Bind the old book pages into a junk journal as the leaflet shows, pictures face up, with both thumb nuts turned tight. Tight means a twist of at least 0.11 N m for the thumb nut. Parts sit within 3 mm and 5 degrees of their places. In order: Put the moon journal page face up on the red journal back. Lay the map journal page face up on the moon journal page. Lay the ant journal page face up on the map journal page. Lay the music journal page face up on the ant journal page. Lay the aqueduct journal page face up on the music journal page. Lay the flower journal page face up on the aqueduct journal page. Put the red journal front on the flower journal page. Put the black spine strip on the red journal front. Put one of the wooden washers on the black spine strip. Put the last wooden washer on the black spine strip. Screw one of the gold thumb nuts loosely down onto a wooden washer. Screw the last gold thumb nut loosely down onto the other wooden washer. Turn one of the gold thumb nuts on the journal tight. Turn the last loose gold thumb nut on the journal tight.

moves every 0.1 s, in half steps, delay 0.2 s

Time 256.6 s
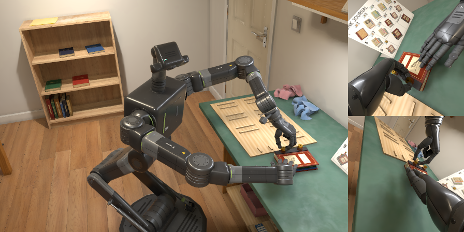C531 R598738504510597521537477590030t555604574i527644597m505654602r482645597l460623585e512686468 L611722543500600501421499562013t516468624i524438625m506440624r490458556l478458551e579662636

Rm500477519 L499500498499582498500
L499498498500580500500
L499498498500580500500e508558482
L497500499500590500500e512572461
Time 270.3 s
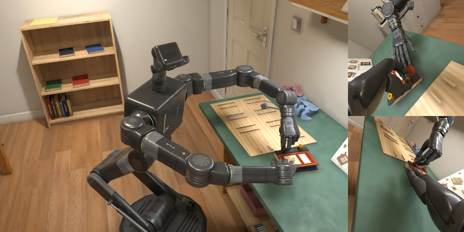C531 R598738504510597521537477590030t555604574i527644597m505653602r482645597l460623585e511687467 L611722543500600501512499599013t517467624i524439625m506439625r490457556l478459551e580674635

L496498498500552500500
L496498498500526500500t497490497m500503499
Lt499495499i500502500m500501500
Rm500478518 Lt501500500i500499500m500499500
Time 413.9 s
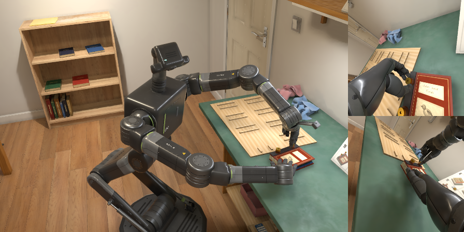C531 R598738504510597521537477590030t555604574i527644597m504653602r482645598l460623585e512687467 L623722550500600500455500411017t515473624i524441626m506441626r490459566l478460560e579659597

Lt501486497i499505498m500505497r500500497l500500498
Rm499478519 Lt502481495i498508497m499507495l501500497
L499498498500506500500t501489497i499506498m499505497r500500497
L499498498500514500500r500500497l501499498
L500498500500526500500r500500497l501500498
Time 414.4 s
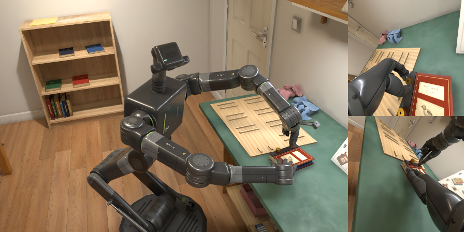C531 R598739504510597521537477590030t555604574i527644596m504654602r482645598l460623585e512687467 L623722550500600500455500411013t515470624i524442626m506443625r490459563l479460557e579659597

L500498500500536500500t501490497i499507497m500506497l500500498
L500498500500542500500t501489497i498508497r500500497l500500498
Rm499477519 L500498500500544500500t500490497i498507497m500504498l500500498
L500498500500540500500t499491498r500499497l500499498
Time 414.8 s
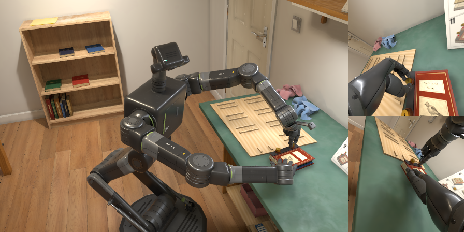C531 R598739504510597521537477590030t555604574i527644596m504654602r482645598l460623585e512687467 L623722550500600500438500422013t516470624i524441626m506443625r490460561l479460555e579658601

L500498500499534498500e502490527
L500498500499522498500t497490497i499508497m500503499r500499498l500499498
Rm499477519 L497498499500510500500
Lt497489497r499499499
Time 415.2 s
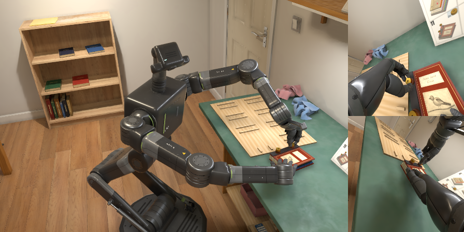C531 R598738504510597521537477590030t555604574i527644597m504653602r482645598l460623585e512687467 L623722550500600500420500440012t517470624i523442625m505444624r490459558l479459553e580657608

Lt497487496i499509497m501504498l500499499
Lt497486496r499499499
L500498500r500499499
Lt496486496m500505498
L500498500500502500500
L500498500500508500500
L500498500500514500500
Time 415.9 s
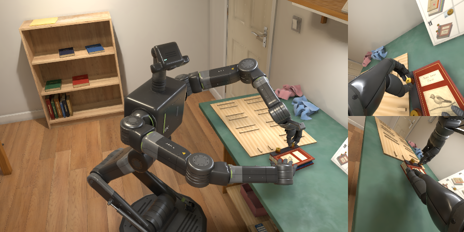C531 R598738504510597521537477590030t555604574i527644597m504653602r482645598l460623585e512686468 L623722550500600500419500442012t517469624i525442625m506444624r490457556l478458551e580656609

L500498500500522500500
L499498498500526500500
L499498498500526500500m500503499
L501498497499520498500
